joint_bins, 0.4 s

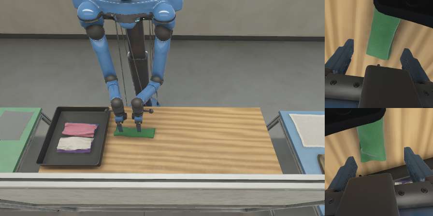R joints -20 12 103 -4 -106 -71, 507 -70 132, 17 -1 -99, 99 0 17, 94. L joints -22 13 102 -4 -105 -68, 506 57 132, 17 -1 -99, -99 -1 -17, 94. Torso joints 786. Base. Camera 1092 216 1278, -54 0 -84, -1 100 1

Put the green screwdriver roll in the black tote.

127 128 128 127 128 129 255 129 127 129 129 128 127 253 128 128 136 128
